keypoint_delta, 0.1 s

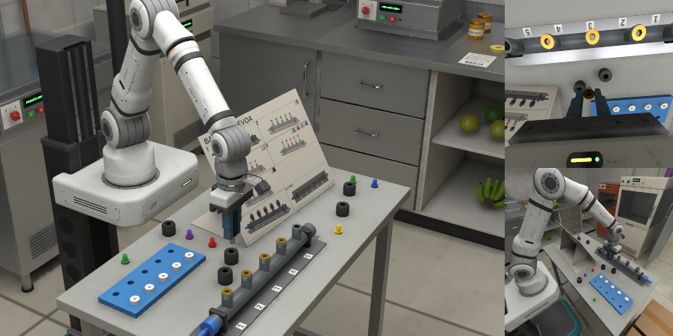R -52 876 1380, -1 100 0, -53 0 -85, 22. Camera 987, 0 46 89, 100 1 0

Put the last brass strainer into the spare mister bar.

R551491521499500497505501506
